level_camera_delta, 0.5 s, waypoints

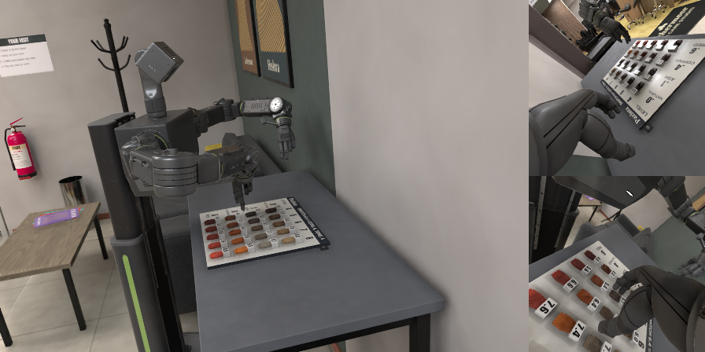R -129 485 1222, 0 100 0, -22 0 98, 53, tips 13 6 105, 20 72 106, 5 72 105, -8 33 55, -18 32 50. L 26 450 1584, 0 100 0, -4 0 100, 52, tips 12 -7 105, 20 -71 105, 5 -72 105, -8 -34 55, -18 -33 50. Base. Camera 602, -4 31 95, 99 11 0

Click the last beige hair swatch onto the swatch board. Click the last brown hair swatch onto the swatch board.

done
